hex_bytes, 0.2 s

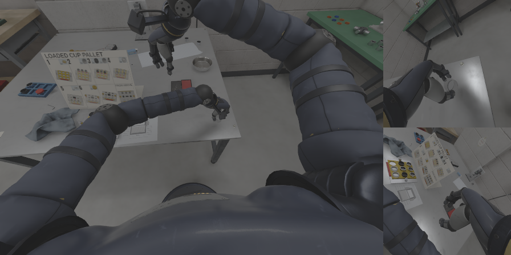R -92 266 398, 0 100 1, -68 -1 74, 39, tips 15 19 124, 24 74 125, 6 73 125, -10 40 66, -21 40 59. L 141 537 385, 0 100 0, -87 0 -50, 32, tips 15 -21 124, 24 -68 125, 6 -68 125, -10 -41 57, -22 -41 52. Base. Camera 1357, 0 86 51, 100 0 0

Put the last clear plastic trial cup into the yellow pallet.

80080080080080080096D8008008008008008008008008008008008008008008007129E773E8057FB68BD307F47EC7F78008008008008008008047EA7F6800800800800800800
